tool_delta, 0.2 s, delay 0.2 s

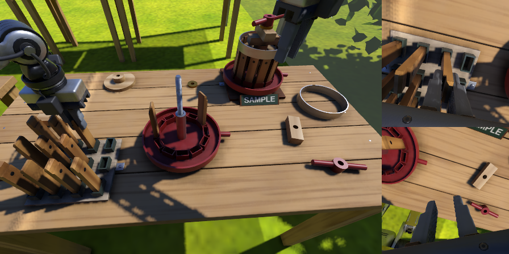R 194 179 353, -1 100 0, 83 1 56, 25. L -291 349 311, 0 100 0, 100 0 7, 11. Base. Head -3 49. Camera 467, 0 76 65, 100 0 0

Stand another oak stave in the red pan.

R500500500 L500500493500500500489 B500500500 E499500
